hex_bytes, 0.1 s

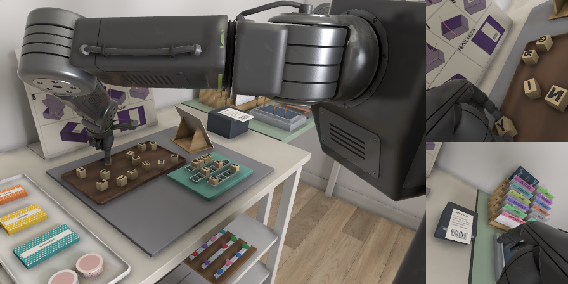R 251 224 964, 0 100 0, -37 0 93, 81, tips 13 -10 103, 18 89 104, 3 90 105, -11 90 102, -24 88 86. L -252 436 767, 0 100 0, 29 0 -96, 14, tips 12 -21 105, 13 -58 105, 6 -36 62, -8 -34 56, -18 -34 49. Base. Camera 1275, 4 43 90, 100 -9 0

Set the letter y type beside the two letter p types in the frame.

800800800800800800000800800800800800800800800800800800800800800800800800800800800800D5B800800800800800800800800800800800800800800800800800800
